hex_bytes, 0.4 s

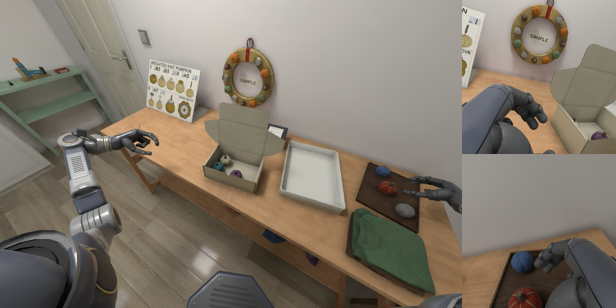R 685 507 320, -46 64 61, 79 0 61, 67, tips 15 6 124, 24 88 125, 6 88 125, -10 41 66, -21 39 60. L -315 423 447, 85 50 -19, -34 23 -91, 35, tips 15 -22 124, 24 -71 125, 6 -72 125, -10 -40 66, -21 -39 60. Base. Camera 1398, 0 72 70, 100 0 0

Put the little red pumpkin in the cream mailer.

7B27FD8E98008008004DF800800800800800800800800800800800800800800800800800800800800800A33800800800800800800800800800800800800800800800800800800
